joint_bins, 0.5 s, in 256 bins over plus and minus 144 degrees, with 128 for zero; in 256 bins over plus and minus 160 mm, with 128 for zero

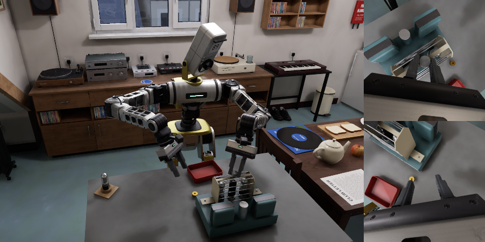R joints 100 47 -92 85 -79 66 -10, 574 -186 189, 34 37 -87, 74 -68 0, 50. L joints 80 11 -56 61 -115 82 0, 631 21 185, 37 -33 -87, -68 -74 0, 25. Torso joints 411. Base. Camera 1403 -371 856, -86 20 -47, 21 98 1

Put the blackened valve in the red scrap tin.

128 127 128 127 128 128 128 116 136 126 131 123 130 134 126 0 126 128 128 128
